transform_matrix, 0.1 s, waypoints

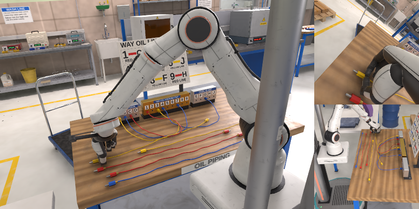R 498 416 0, 1 5 -100, 99 -11 0, 0, tips 24 55 155, 26 78 157, 9 62 105, -14 57 93, -31 56 84. Base. Camera -306 532 590, 82 -41 -41, -47 -88 -6
matrix: 0.110 0.994 0.008 0.498 0.993 -0.110 0.046 0.416 0.046 0.003 -0.999 0.000; gripper: 0.000; thumb: 0.024 0.055 0.155; index: 0.026 0.078 0.157; middle: 0.009 0.062 0.105; ring: -0.014 0.057 0.093; little: -0.031 0.056 0.084
base: 0.000 0.000 0.000

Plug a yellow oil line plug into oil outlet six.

matrix: 0.110 0.994 0.008 0.498 0.993 -0.110 0.046 0.416 0.046 0.003 -0.999 0.002; thumb: 0.024 0.056 0.154; index: 0.026 0.077 0.156; middle: 0.008 0.061 0.105; little: -0.030 0.055 0.084
